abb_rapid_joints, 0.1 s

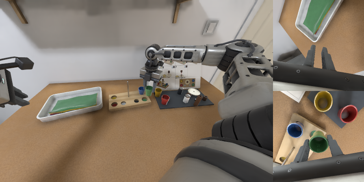R joints 111 70 -112 101 -84 86 -82, 425 -367 112, 0 0 -100, -92 -38 0, 46. L joints 119 37 -107 104 -95 73 -21, 521 135 221, 50 0 -87, -87 0 -50, 18. Torso joints 348. Base. Head -35 38. Camera 111 -50 434, 64 -46 -61, -58 -81 0
T_ROB_R: MoveAbsJ [110.6,69.7,-112.0,101.5,-83.7,86.1,-82.2], vmax, fine, tool0;
T_ROB_R: g_MoveTo 46.2;
T_ROB_L: MoveAbsJ [118.8,36.5,-107.0,104.3,-95.5,73.1,-21.2], vmax, fine, tool0;
T_ROB_L: g_MoveTo 18.1;
Set_torso [348.1];
Set_base [0.0,0.0,0.0];
Set_head [-35.4,37.7];

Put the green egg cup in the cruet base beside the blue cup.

T_ROB_R: MoveAbsJ [108.3,66.8,-112.1,100.8,-84.1,83.4,-80.2], vmax, fine, tool0;
T_ROB_R: g_MoveTo 43.5;
Set_base [0.1,0.0,0.0];
